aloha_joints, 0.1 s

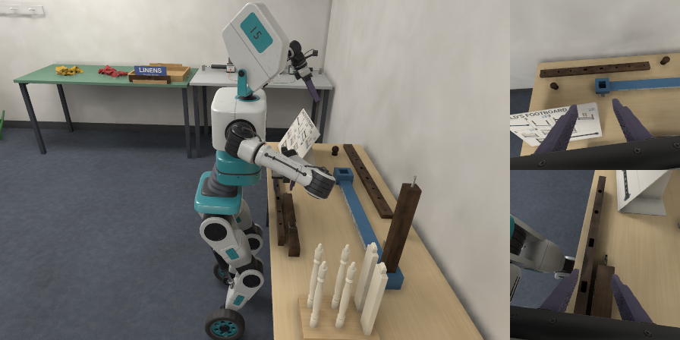R joints 74 29 -107 132 -127 53 21, 246 41 109, -1 49 -87, 100 1 -1, 65. L joints 129 72 -82 123 -80 104 56, 401 321 471, 50 4 -87, 8 -100 0, 70. Torso joints 343. Base. Camera 93 -1308 958, 1 87 -49, 100 0 3
[2.244, 1.260, -1.432, 2.151, -1.400, 1.812, 0.982, 0.54, 1.300, 0.503, -1.871, 2.302, -2.211, 0.932, 0.364, 0.51, 0.343, 0.000, 0.000, 0.000]

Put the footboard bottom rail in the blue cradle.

[2.244, 1.260, -1.431, 2.151, -1.400, 1.812, 0.982, 0.54, 1.178, 0.462, -1.877, 2.288, -2.395, 0.916, 0.439, 0.51, 0.343, 0.000, 0.000, 0.000]
